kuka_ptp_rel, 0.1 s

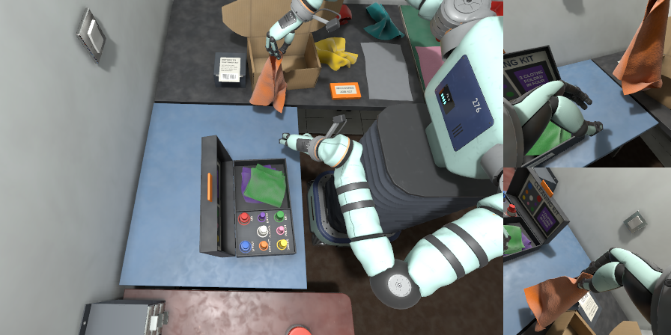R joints 79 69 -51 114 99 -92 75, 514 -185 311, 0 0 -100, 97 26 0, 0, tips 11 34 105, 18 38 104, 4 41 106. L joints 64 46 -65 118 58 -66 121, 451 -18 160, -11 -61 -78, -99 6 10, 36, tips 13 -15 104, 18 -64 105, 4 -64 105. Torso joints 265. Base. Camera 601 379 870, -2 -39 -92, -100 1 2

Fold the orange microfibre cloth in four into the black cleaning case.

L: PTP_REL {A1 -1.46, A2 -0.81, A3 0.93, A4 -0.47, A5 -0.98, A6 0.42, A7 2.64}
